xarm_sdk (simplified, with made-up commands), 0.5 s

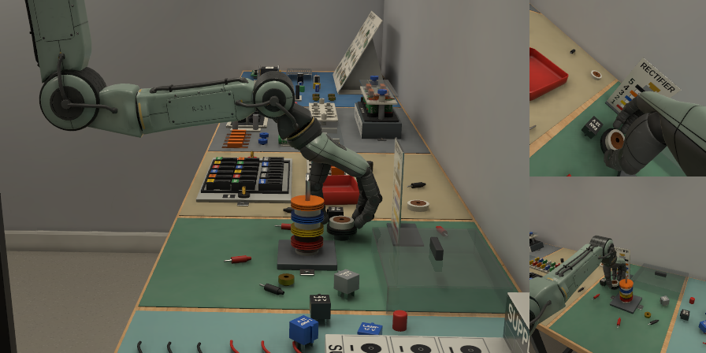R 574 -17 44, 1 0 -100, 100 -1 1, 44, tips 20 24 149, 28 87 150, 5 89 150, -16 83 146. Camera 320 -1326 515, 8 95 -29, 100 -9 0
arm.set_servo_cartesian([574.0, -16.7, 44.1, 179.4, -0.2, 89.4])
arm.set_gripper_position(328)
arm.move_thumb(19.6, 24.5, 148.8)
arm.move_index(27.5, 87.3, 150.0)
arm.move_middle(4.7, 88.8, 150.3)
arm.move_ring(-16.1, 82.8, 145.9)

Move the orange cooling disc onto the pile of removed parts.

arm.set_servo_cartesian([574.0, -16.7, 62.0, 179.4, -0.2, 89.4])
arm.set_gripper_position(383)
arm.move_thumb(19.5, 18.9, 148.7)
arm.move_index(27.6, 92.8, 150.0)
arm.move_middle(5.7, 93.3, 150.3)
arm.move_ring(-16.1, 93.3, 145.9)
